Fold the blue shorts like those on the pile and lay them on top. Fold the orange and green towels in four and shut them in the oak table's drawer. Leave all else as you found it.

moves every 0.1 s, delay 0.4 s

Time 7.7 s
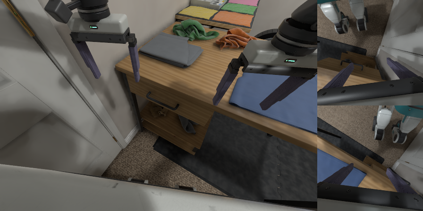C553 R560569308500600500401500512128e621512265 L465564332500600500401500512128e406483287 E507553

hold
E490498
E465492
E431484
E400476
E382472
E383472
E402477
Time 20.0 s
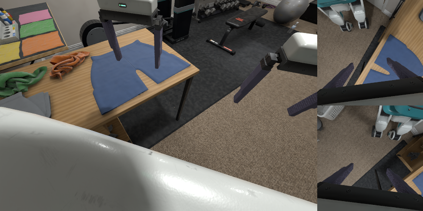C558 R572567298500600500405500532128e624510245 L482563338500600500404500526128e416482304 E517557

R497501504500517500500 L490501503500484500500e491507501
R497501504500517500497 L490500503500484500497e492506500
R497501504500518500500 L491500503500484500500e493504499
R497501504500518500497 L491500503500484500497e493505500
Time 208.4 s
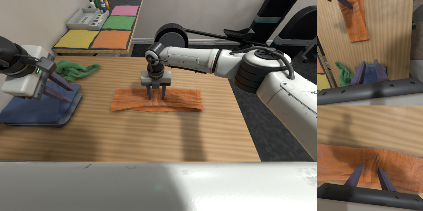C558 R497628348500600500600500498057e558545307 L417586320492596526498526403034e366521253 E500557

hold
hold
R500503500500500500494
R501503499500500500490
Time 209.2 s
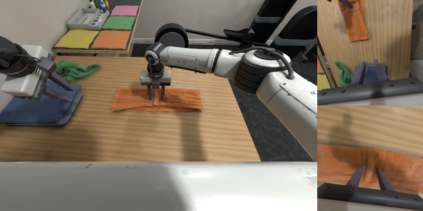C558 R497628348500600500600500498050e558545307 L417586320492596526498526403034e366521253 E500557

R501503499499500499494
hold
R500503499500500500500
R500503499500500500490
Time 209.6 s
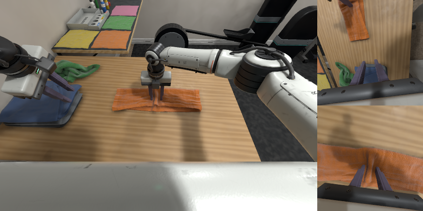C558 R497628348500600500600500498040e558545307 L417586320492596526498526403034e366521253 E500557

hold
hold
R501503500500500500493
hold
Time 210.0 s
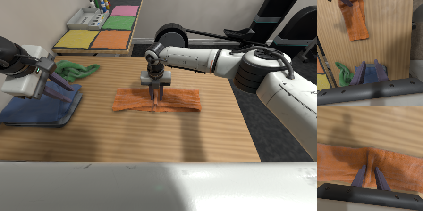C558 R497628348500600500600500498033e558545307 L417586320492596526498526403034e366521253 E500557

hold
R501503500499500500492
hold
hold
hold
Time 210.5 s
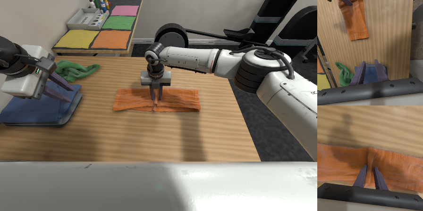C558 R497628348500600501600500498027e558545307 L417586320492596526498526403034e366521253 E500557

R501503499500500500492
hold
hold
hold
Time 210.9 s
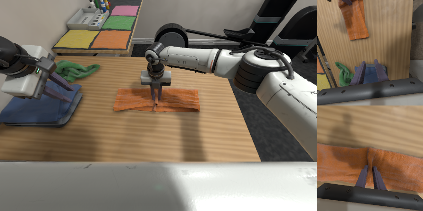C558 R497628348500600500600500498020e558545307 L417586320492596526498526403034e366521253 E500557

R501503499500500499493
hold
R500504499
hold
R500503499499500500495
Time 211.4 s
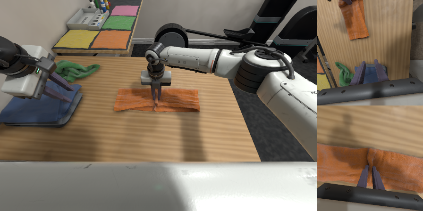C558 R497628348500600500600500498015e559545307 L417586320492596526498526403034e366521253 E500557

hold
hold
hold
hold
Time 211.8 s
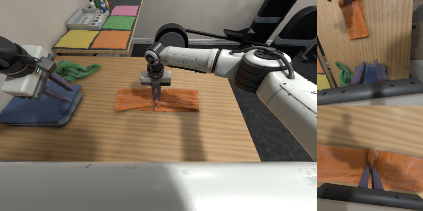C558 R497628348500600501600500498009e558545307 L417586320492596526498526403034e366521253 E500557

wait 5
R500499499
R500493499
R500486499
R500480500
R500476500
R500473500
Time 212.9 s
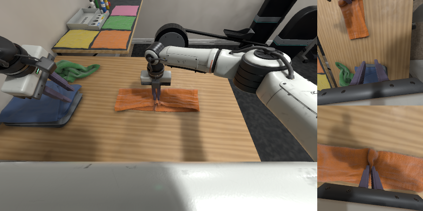C558 R497627348500600500600500497008e558544307 L417586320492596526498526403034e366521252 E500557

R500472500
R500473499
R500473500501500500500
R500472500
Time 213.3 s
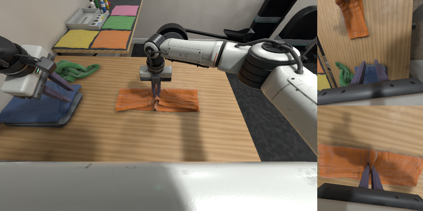C558 R497620347500600500600500497008e560541308 L417586320492596526498526403034e366521252 E500557

R500472500502500500500
R501473500
R501473500502499500500
R501473499502500500500
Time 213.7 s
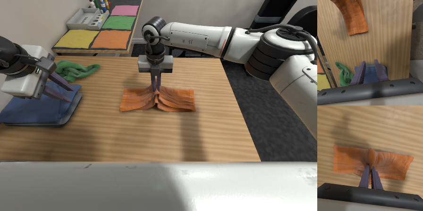C558 R497608347500600501600500497008e561535308 L417586320492596526498526403034e366521252 E500557

R500473499502500500500
R501473499502500500500
R501473499502500500500
R501472499502500500500
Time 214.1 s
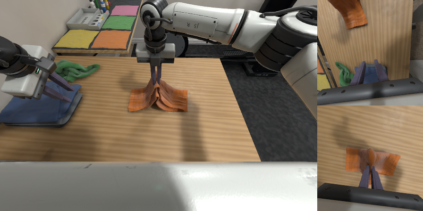C558 R497594347500600504600500498008e563527308 L417586320492596526498526403034e366521252 E500557

R501473498
R502473498502500500500
R502473498
R502473498502499499500
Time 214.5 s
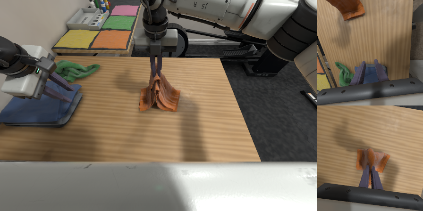C558 R497584347500600507600500497008e564522308 L417586320492596526498526403034e366521252 E500557

R502473498502499499500
R501474497502500500500
R502477498502500500500
R502481498
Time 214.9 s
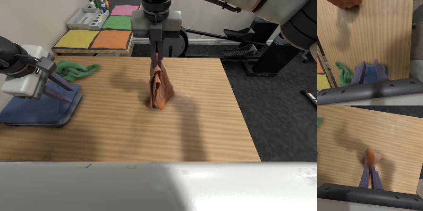C558 R498571346500600510600500497008e565514307 L417586320492596526498526403034e366521252 E500557

R501486498501500500500
R500490499
hold
hold
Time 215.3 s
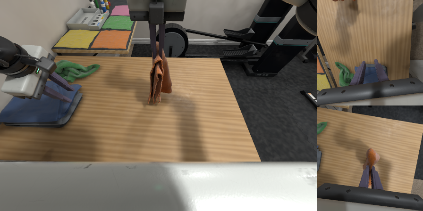C558 R499561345500599513600500498008e565510306 L417586320492596526498526403034e366521252 E500557

hold
hold
hold
hold
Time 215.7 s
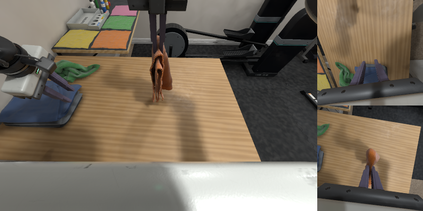C558 R499556345500599514600500498008e565508305 L417586320492596526498526403034e366521252 E500557

hold
hold
hold
hold
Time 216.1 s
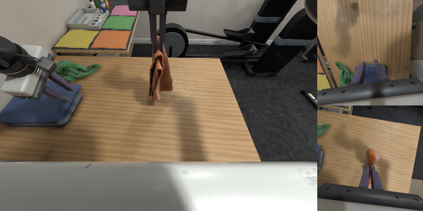C558 R499557345500599514600500498008e565508305 L417586320492596526498526403034e366521252 E500557

hold
hold
hold
hold
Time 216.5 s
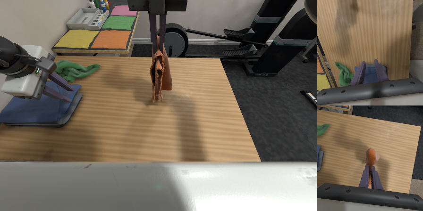C558 R499557345500599514600500498008e565508305 L417586320492596526498526403034e366521252 E500557

hold
hold
hold
hold
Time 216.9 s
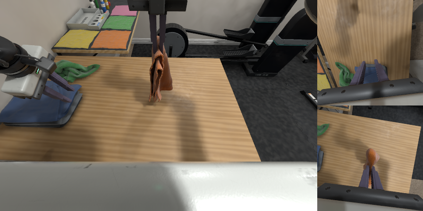C558 R499557345500599514600500498008e565508305 L417586320492596526498526403034e366521252 E500557

hold
hold
hold
hold
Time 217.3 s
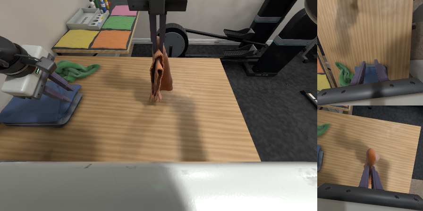C558 R499557345500599514600500498008e565508305 L417586320492596526498526403034e366521252 E500557

hold
hold
hold
hold
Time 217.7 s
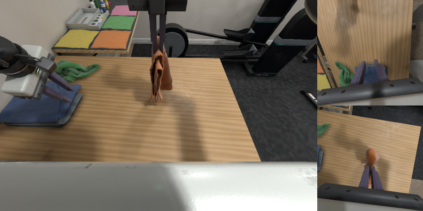C558 R499557345500599514600500498008e565508305 L417586320492596526498526403034e366521252 E500557

hold
hold
hold
hold
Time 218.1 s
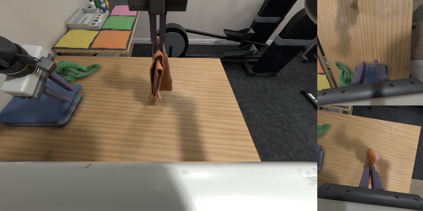C558 R499557345500599514600500498008e565508305 L417586320492596526498526403034e366521252 E500557

hold
hold
hold
hold
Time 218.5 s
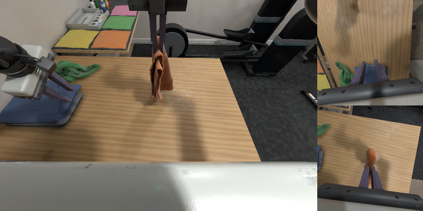C558 R499557345500599514600500498008e565508305 L417586320492596526498526403034e366521252 E500557

hold
hold
hold
B499500500
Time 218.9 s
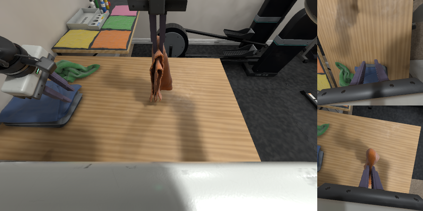C558 R499557345500599514600500498008e565508305 L417586320492596526498526403034e366521252 E500557

B491500500
R500499500 B477500500
B464500499
B460500499
B467500499
B482500500
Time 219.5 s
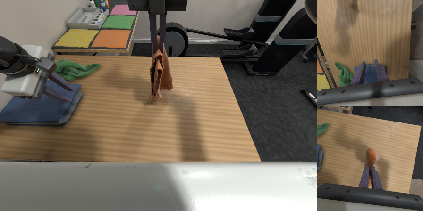C558 R499557345500599513600500498008e565508304 L417586320492596526498525403034e366521251 E500557

B496500503
B502500509
B502500517
B500500525
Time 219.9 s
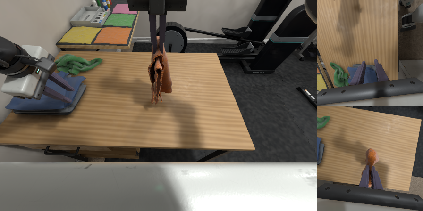C558 R499556345500599514600500498008e565508307 L417585321492596526498526404034e366521254 E500557

B500500533
R499500500 L499500499500499500500 B500500540
B500500547
B499500553
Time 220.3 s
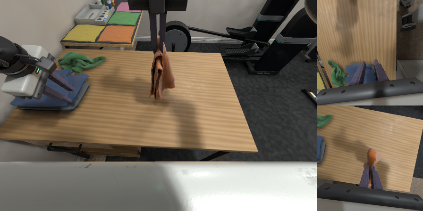C558 R499557345500599514600500498008e566508304 L417586320492596526498526403034e366521254 E500557

R499499499 B499500559
B500500565
L499500500 B500500570
R499500500500499500500 B500500574
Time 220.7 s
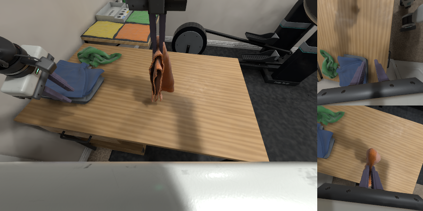C558 R499557345500599514600500497008e565508305 L416586320492596526498526403034e366521252 E500557

B500500577
B500500579
B500500581
B500500583
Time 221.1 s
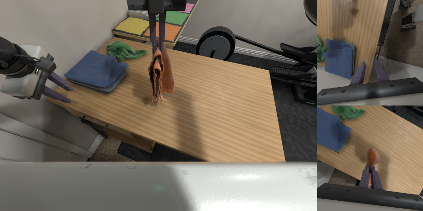C558 R499557345501599514600500497008e567508303 L416586320492596526498526403034e367521256 E500557

L500500499 B500500583
B500500582
B500500581
B500500579
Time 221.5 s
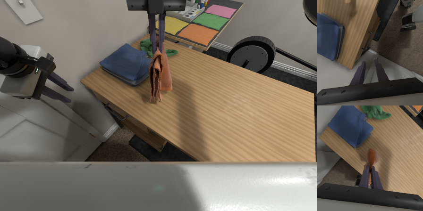C558 R499557345501599513600500498008e565508305 L416586320492596526498526403034e366521252 E500557

B500500576
B500500572
B500500568
B500500563
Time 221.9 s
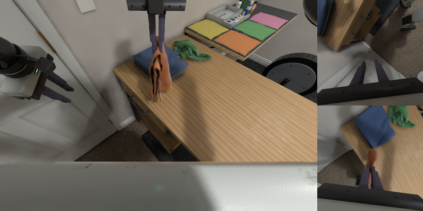C558 R499557345501599513600500498008e565508305 L416586320492596526498526403034e366522252 E500557

B500500558
R501500500 B500500551
L501500501 B500500545
B500500538
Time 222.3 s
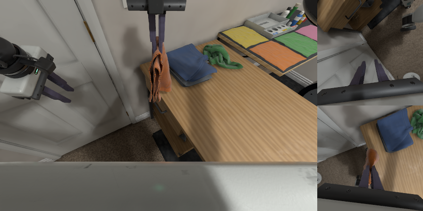C558 R499557345501599514600500498008e567508303 L416586320492596526498526403034e367522255 E500557

B500500530
B500500522
R501500500 B500500515
L501500501
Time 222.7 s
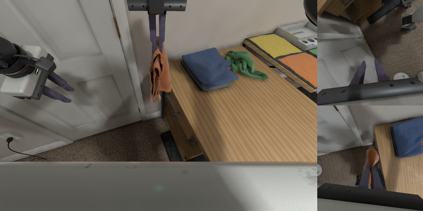C558 R499557345501599514600500498008e566508304 L416586320492596526498526403034e366521254 E500557

hold
hold
hold
R500499500
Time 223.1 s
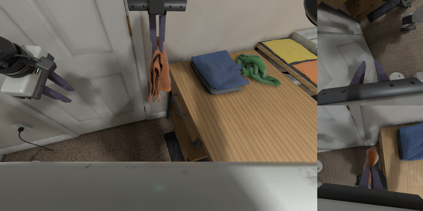C558 R499557345501599514600500498008e565508305 L416586320492596526498526403034e366521253 E500557

hold
hold
hold
E500507
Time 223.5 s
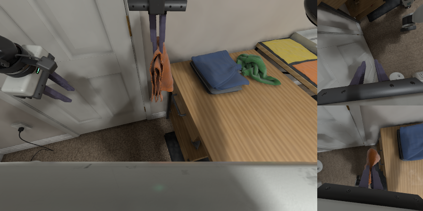C558 R499557345500599514600500498008e565508305 L417586320492596526498526403034e366521253 E500557

E500518
E500526
E500521
hold
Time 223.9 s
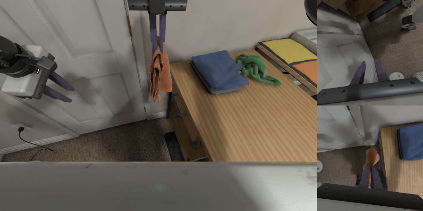C558 R499556345500599514600500498008e565508305 L417586321492596526498526403034e366521253 E500558

hold
hold
hold
hold
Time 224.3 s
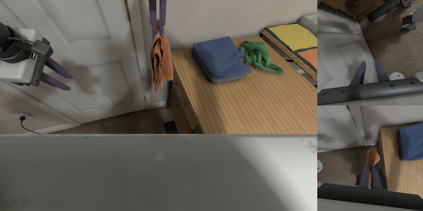C563 R499555347500599514600500498008e565506307 L417584322492596526498526403034e366520254 E500563

hold
hold
hold
hold
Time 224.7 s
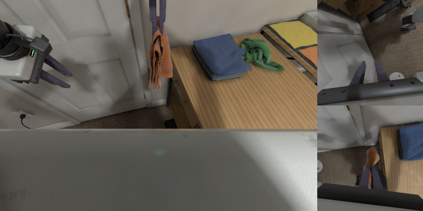C564 R499555347500599514600500498008e565506307 L417584322492596526498526403034e366520255 E500563

hold
hold
hold
hold
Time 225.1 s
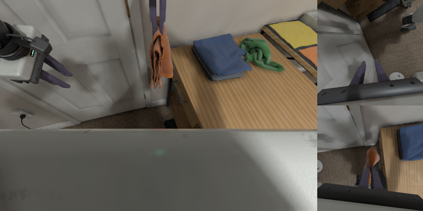C564 R499555347500599514600500498008e565506307 L417584322492596526498526403034e366520255 E500563

hold
hold
hold
hold
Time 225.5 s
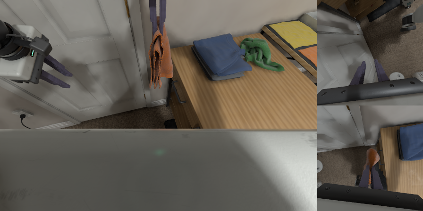C564 R499555347500599514600500498008e565506307 L417584322492596526498526403034e366520255 E500563

hold
hold
hold
hold
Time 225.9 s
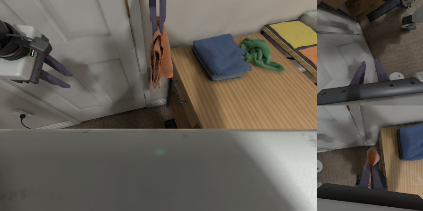C564 R499555347500599514600500498008e565506307 L417584322492596526498526403034e366520255 E500563

R501500500500501500500 L501501500499498499500
R503500500500502500500 L501502501498495497500
R505500501500503500500 L502503502496492495500
R507499501499505500500 L504504502495489493500
R508499501499506500500 L506505503494488492500
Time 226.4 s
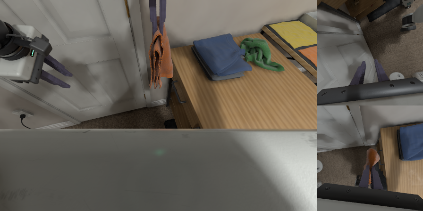C564 R499555347501599514600500497008e565506307 L417584322492596525500525403034e366520255 E500563

R509499501500506500500 L508506503494487492500
R509500501500506500500 L509507503494486492500
R510500500499507500500 L510508504494486492500
R510500500499507500500 L511508505494486491500
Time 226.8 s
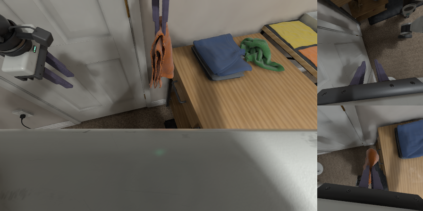C564 R502555347501599513600500490008e567506307 L418586323498598517516518403034e367519257 E500563

R510499500500507500500 L513509504494486491500
R510499500500507500500 L514509504494486491500
R510499499499507501500 L514509505494486491500
R511500499499507501500 L515510506494487491500
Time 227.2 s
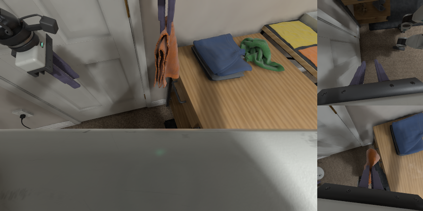C564 R506555347502599512598500481008e570506306 L423590325508599509538505408034e369520262 E500563

R511500499499507500500 L516510505494487492500
R511499499499507500500 L518510505494486492500e505501510
R511499499500507500500e509494496 L518511506494486491500e504501508
R512499499500507500500e510492495 L518512506494486491500
